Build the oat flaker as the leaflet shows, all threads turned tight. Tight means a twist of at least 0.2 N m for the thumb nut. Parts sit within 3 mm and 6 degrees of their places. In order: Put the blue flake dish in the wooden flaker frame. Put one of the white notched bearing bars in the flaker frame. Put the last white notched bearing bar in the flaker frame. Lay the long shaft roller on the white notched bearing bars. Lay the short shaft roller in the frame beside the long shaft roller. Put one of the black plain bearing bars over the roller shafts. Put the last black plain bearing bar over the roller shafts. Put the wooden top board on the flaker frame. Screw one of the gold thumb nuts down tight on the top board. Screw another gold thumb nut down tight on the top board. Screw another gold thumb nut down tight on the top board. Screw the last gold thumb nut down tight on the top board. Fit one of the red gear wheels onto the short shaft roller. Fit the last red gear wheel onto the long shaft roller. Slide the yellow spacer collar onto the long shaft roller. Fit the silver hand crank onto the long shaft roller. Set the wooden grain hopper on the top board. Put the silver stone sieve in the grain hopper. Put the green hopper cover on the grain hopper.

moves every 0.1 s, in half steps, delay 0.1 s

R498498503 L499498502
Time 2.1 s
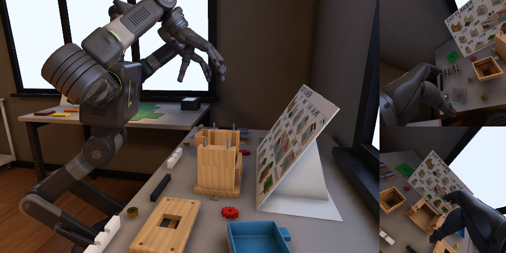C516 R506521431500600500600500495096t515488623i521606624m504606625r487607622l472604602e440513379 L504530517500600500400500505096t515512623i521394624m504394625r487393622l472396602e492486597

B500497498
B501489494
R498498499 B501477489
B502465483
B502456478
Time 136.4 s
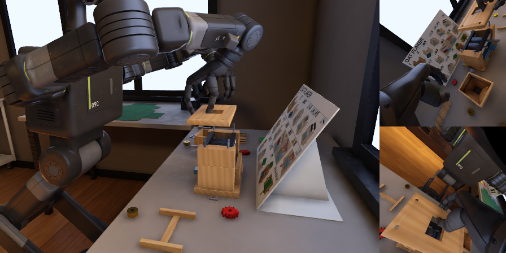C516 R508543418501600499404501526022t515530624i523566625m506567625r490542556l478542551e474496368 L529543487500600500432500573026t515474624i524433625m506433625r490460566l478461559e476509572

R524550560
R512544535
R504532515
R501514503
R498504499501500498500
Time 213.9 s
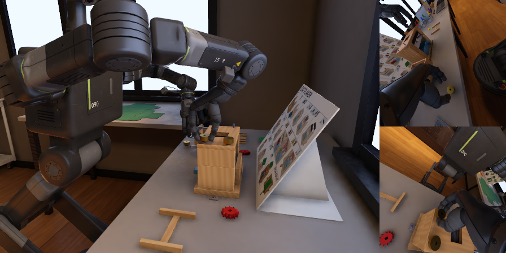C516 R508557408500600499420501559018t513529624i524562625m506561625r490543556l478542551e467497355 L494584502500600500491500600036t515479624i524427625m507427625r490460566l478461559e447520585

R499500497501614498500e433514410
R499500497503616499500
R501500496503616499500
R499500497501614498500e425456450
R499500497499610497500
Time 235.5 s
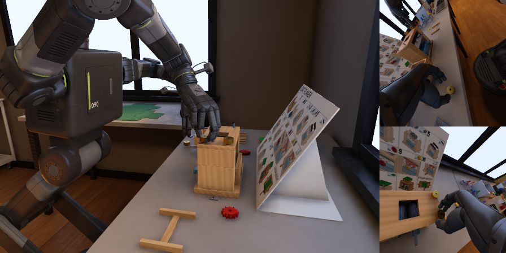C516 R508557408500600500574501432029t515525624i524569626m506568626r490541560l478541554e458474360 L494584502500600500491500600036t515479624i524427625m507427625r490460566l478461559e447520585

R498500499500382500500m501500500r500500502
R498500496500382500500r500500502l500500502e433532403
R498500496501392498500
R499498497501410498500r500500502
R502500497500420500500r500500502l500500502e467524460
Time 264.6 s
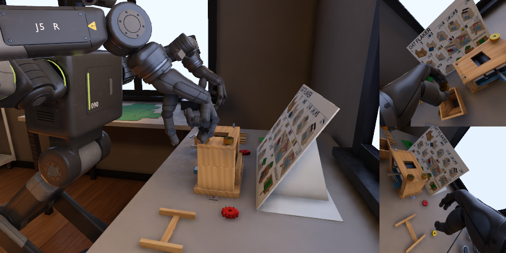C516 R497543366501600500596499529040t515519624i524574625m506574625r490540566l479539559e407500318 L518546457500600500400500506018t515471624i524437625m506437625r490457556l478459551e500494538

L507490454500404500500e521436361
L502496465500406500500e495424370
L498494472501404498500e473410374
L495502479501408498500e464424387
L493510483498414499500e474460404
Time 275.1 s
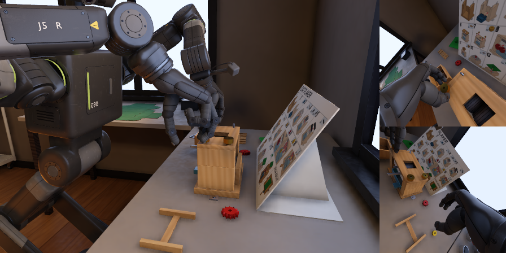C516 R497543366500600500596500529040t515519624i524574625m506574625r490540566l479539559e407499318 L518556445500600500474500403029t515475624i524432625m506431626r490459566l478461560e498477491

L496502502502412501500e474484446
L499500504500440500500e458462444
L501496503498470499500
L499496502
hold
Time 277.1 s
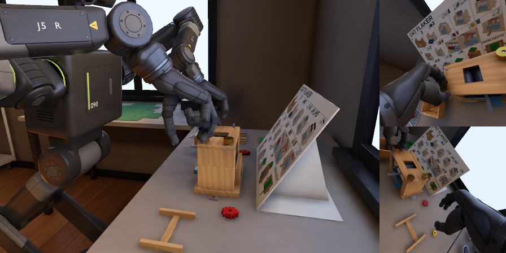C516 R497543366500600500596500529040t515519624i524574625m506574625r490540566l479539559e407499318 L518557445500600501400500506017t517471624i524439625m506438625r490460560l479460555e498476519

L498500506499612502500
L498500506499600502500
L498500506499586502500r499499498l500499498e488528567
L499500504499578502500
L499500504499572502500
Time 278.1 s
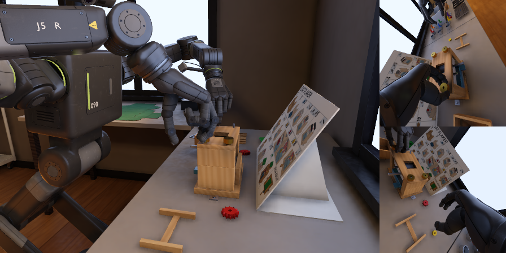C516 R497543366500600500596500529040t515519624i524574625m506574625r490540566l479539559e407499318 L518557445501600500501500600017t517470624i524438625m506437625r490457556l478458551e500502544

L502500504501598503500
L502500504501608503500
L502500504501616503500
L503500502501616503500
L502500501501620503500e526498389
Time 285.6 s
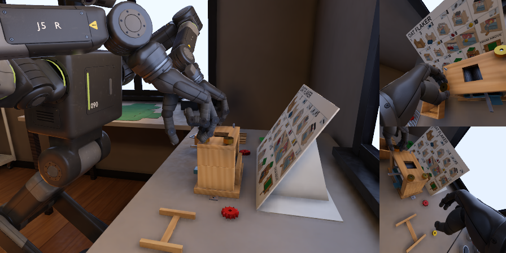C516 R497543366500600500596500529040t515519624i524574625m506574625r490540566l479539559e407499318 L518557445499600500400499509018t516470624i524438625m506436625r490460561l479460554e498475520

L498498503498614499500m500508497r500499497l500500498
L498498503498598499500
L501498503498584499500e488526562
L499498502500576500500t500484495r499499498l500499499
L499498502500572500500e502538536
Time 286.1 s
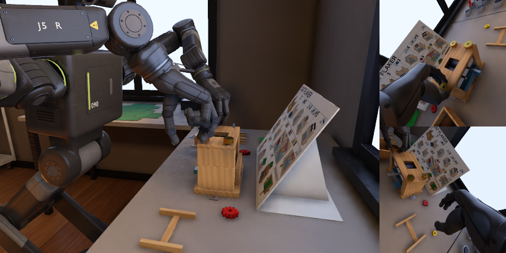C516 R497543366500600500596500529040t515519624i524574625m506574625r490540566l479539559e407499318 L518557445500600500442500581018t516470624i524437625m506436625r490459557l479460552e495482539

L499498502498570499500e514568532
L499498502498570499500e521588529
Re500500500 L499498502500574500500r500499499l500499499e528602512
L499498502500584500500e533612491
L499498502500592500500e533606474
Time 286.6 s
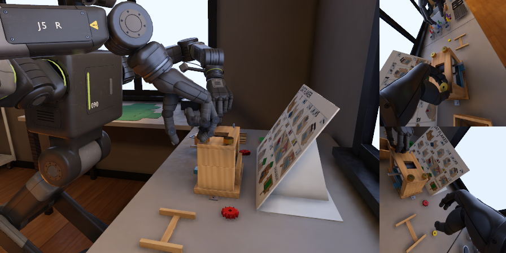C516 R497543366500600500596500529040t515519624i524574625m506574625r490540566l479539559e407499318 L518557445500600500503500600018t516470624i524437625m506436625r490458556l478458551e500505544

L499500502498604499500
L499500502498614499500
L499498502498622499500
L499498502501624498500e531500392
L499498502501622498500e523484389
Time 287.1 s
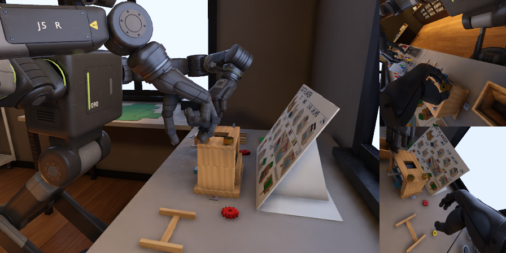C516 R497543366500600500596500529040t515519624i524574625m506574625r490540566l479539559e407499318 L518557445500600499585501552018t516470624i524438625m506436625r490457556l478458551e509516524

L499498502501622498500e515480387
L499498502501624498500e505458394
L499498502501622498500e493422405
L499498502499620497500t499484495r500499500e483406415
L499498502499618497500e479426435
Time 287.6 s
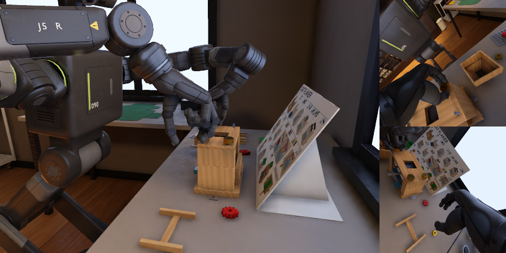C516 R497543366500600500596500529040t515519624i524574625m506574625r490540566l479539559e407499318 L518557445499600499586500450018t516470624i524437625m506436625r490457556l478458551e510503500

L498498503501606498500
L501498503502582497500e491478472
L501498503502550497500
hold
hold
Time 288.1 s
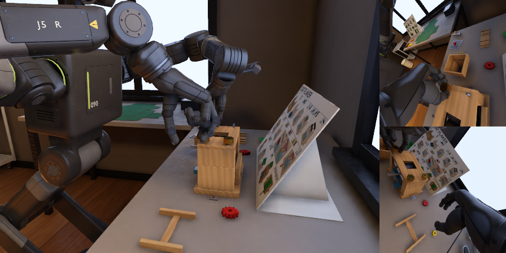C516 R497543366500600500596500529040t515519624i524574625m506574625r490540566l479539559e407499318 L518557445499600500542500409018t516470624i524437625m506436625r490457556l478458551e507497493

hold
L498498503498500499500
hold
hold
L499496502500494500500t499490497i499505499m500506498
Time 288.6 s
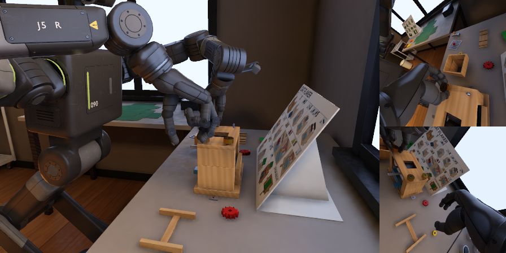C516 R497543366500600500596500529040t515519624i524574625m506574625r490540566l479539559e407499318 L518557445500600499542500409018t516470624i524437625m506436625r490457556l478458551e507497493

L499494502500482500500t500498500i500501500m500501500
L499494502500460500500t500501500i500499500m500499500e501500503
L501496503500436500500t500502500i500499500m500499500
L501496503498410499500i500498500m500498500e506506526
L498496503498392499500t501502500i500498500m500498500
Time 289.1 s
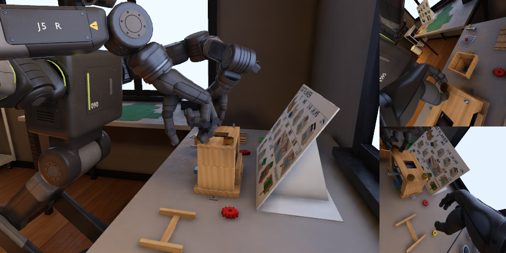C516 R497543366500600500596500529040t515519624i524574625m506574625r490540566l479539559e407499318 L518557445500600499577500436023t515472624i525435626m506434626r490457556l478458551e508498496

L498498503500384500500t501503500i499497500m500497500e505506567
L499500504499382502500
L499498504500382500500t500502500r500502503l500501503e497498593
L498498503500384500500t499501500r500501503
L498498503500380500500r500502507l501502506
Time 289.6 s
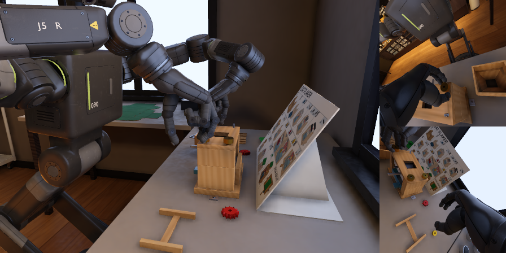C516 R497543366500600500596500529040t515519624i524574625m506574625r490540566l479539559e407499318 L518557445501600500594499534028t516475625i524432626m506431626r490458558l478459553e508498517

L498498503497382501500r500500504l500501504
L498498503498382499500r500501503l500500503e463472596
L498498503498384499500r500500502l500500502
L496496502498394499500r500500502e454436553
L496498502498404499500r500500502e452414520
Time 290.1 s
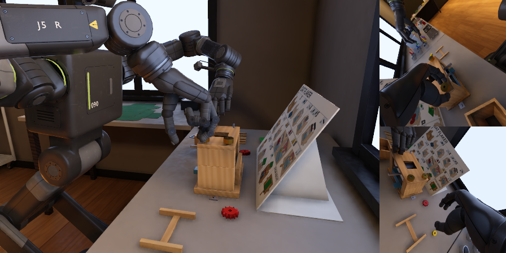C516 R497543366500600500596500529040t515519624i524574625m506574625r490540566l479539559e407499318 L518557445500600500519500598029t515475625i524432626m506431626r490459564l478460558e499489538

L497498501498418499500r500500502l501500501
L497496501498440499500
L497498501499454502500r500501501l501500501e462416457
L499498502500462500500r500501501
L498498503500462500500e469440454
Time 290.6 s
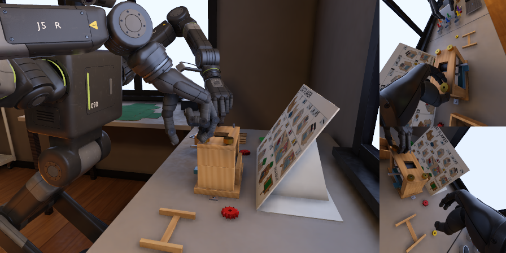C516 R497543366500600500596500529040t515519624i524574625m506574625r490540566l479539559e407499318 L518557445500600500466500594029t515475625i524432626m506431626r490460566l479461559e488467530

L498498503500462500500e481468475
L498498503500462500500e488482482
L499498502500458500500e494488484
L499498502500452500500e508508498
L500496500500450500500e520526509
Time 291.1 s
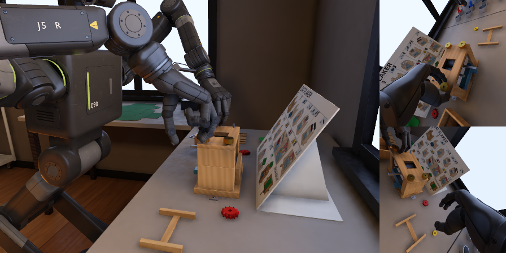C516 R497543366500600500596500529040t515519624i524574625m506574625r490540566l479539559e407499318 L517557446500600500435500576029t515475625i524432626m506431626r490460566l479461559e486462526

L502498501498450499500e528534509
L502498501498440499500e524522487
L499498502500414500500e530518457
L497498501500394500500e536522430
L498498499500384500500
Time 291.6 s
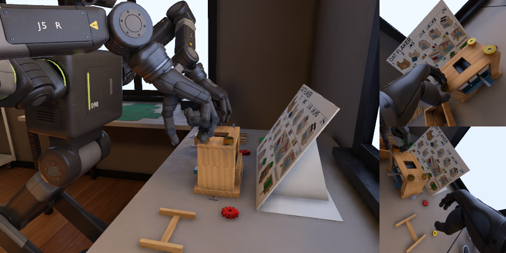C516 R497543366500600500596500529040t515519624i524574625m506574625r490540566l479539559e407499318 L518556445500600499402500520029t515475625i524432626m506431626r490460566l479461559e493469520

L499500502500380500500
L499498502500382500500e515516401
L499498502502380501500e530546421
L498500503501380503500
L498502503501382503500e511532432
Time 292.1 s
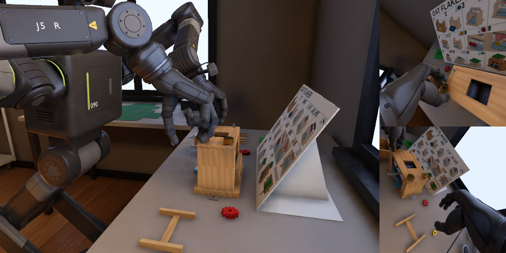C516 R497543366500600500596500529040t515519624i524574625m506574625r490540566l479539559e407499318 L518556445500600499435500424029t515475625i524432626m506431626r490460566l479461559e499476498

L498502503500382500500
L499502502500390500500e496512449
L498500503502410501500e469474442
L499498502500438500500e452454440
L499496502498468499500
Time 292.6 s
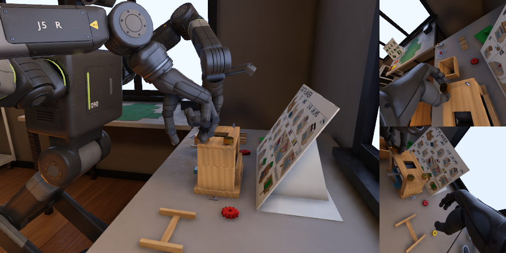C516 R497543366500600500596500529040t515519624i524574625m506574625r490540566l479539559e407499318 L518557445500600500515500401029t515475625i524432626m506431626r490460566l479460559e494474483

hold
hold
hold
L499498502500506500500t500498500i500503500m500503500
L499498502502514501500t500494500i500506500m500506500e502502501
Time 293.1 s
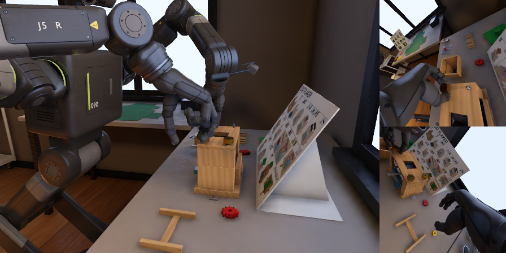C516 R497543366500600500596500529040t515519624i524574625m506574625r490540566l479539559e407499318 L518557445500600500519500402028t515475625i524432626m506431626r490460566l479461559e493473482

L498496503500534500500i500506500e505500511
L498498503500556500500t500495500i500506500m500506500
L498498503500582500500t500498499i500502499m500502499e508494535
L498498503500604500500t500491497i499505498m500504498r500500499l500500499e521506558
L498500503500616500500t500485495i498507497m500506497r500500497l500500497e529516578
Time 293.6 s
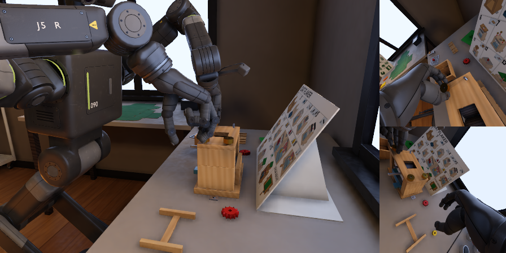C516 R497543366500600500596500529040t515519624i524574625m506574625r490540566l479539559e407499318 L518557445500600500462500407020t516472625i524437626m506437626r490460566l479460559e496473490

L499500502498618499500t501481494i498509497m500507497e523514586
L499498502498616499500t500482495r500500497
L499498502500616500500t500483495i499509497r500500497l501499498
L499498502500616500500l501499498e499506604
L499498504500618500500r500500497l501499498
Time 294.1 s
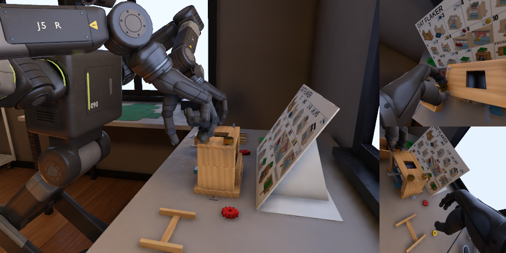C516 R497543366500600500596500529040t515519624i524574625m506574625r490540566l479539559e407499318 L518557445500600500401500486018t516470624i524437625m506437625r490460561l479460555e498475513

L498498503497618501500r500500497l500500498e491528622
L498498503499614502500
L498498503500602500500r500499497l500500498
L498498503498586499500e487526561
L498498503499576502500
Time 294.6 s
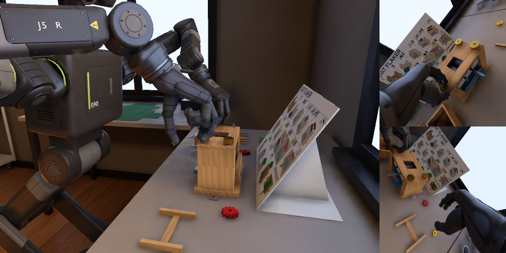C516 R497543366500600500596500529040t515519624i524574625m506574625r490540566l479539559e407499318 L518557445500600500431500573018t516470624i525437625m506437625r490459557l479459552e496483538

L501498503499572502500i498510497m499508497r499499499l500499499
L501498503499570502500e511554527
L499498502499568502500e521580522
L499498502500574500500r500498499e530600513
Re499496502 L501498503500582500500e529606496
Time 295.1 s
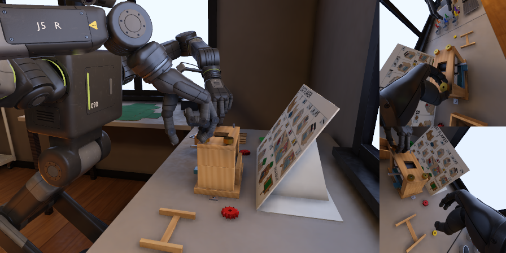C516 R497543366500600500596500529040t515519624i524574625m506574625r490540566l479539559e407499318 L518557445500600500488500599017t515470624i525437625m505437625r490458556l478458551e499498544

L501498503500590500500e534602472
L501498503500600500500
L499498502500612500500
L499498502500618500500
L499498502500620500500e530506397
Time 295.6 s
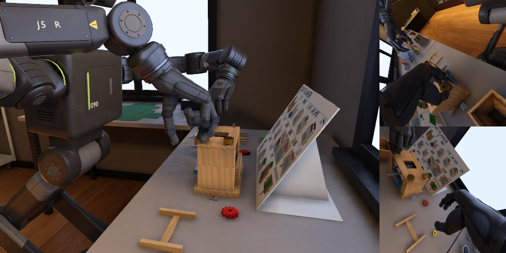C516 R497543366500600500596500529040t515519624i524574625m506574625r490540566l479539559e407498318 L518557445500600500571500571017t516470624i525437625m505437625r490457556l478458551e507515530

L499498502500620500500e522488394
L499498502500618500500
L499498502500618500500e507470395
L499498502500620500500e496440405
L499498502499620497500e486416415
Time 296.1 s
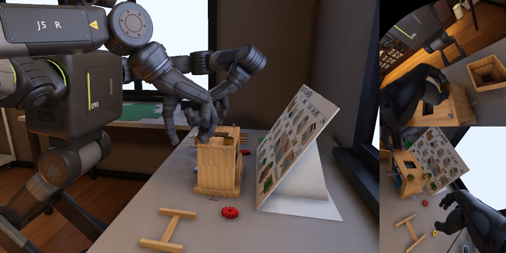C516 R497543366500600500596500529040t515519624i524574625m506574625r490540566l479539559e407498318 L518557445499600499596501472017t516470624i525437625m505437625r490457556l478458551e511509504

L498498503499614497500e485434431
L499498504501598498500e485454455
L499498504501578498500e488466468
L499498504501546498500
hold
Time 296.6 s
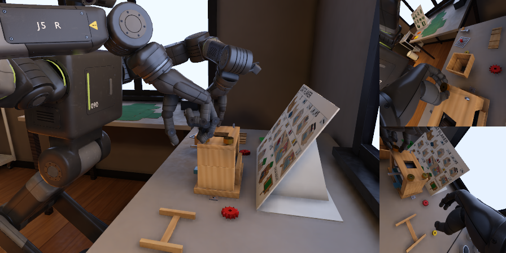C516 R497543366500600500596500529040t515519624i524574625m506574625r490540566l479539559e407499318 L518557445500600500551500414017t516470624i525438625m505437625r490457556l478458551e508497494

hold
hold
L499496502500492500500t500491498i499505499m501504499
L499494502500482500500t500499500i500501500m500501500
L501494503498460499500t500501500i500499500m500499500
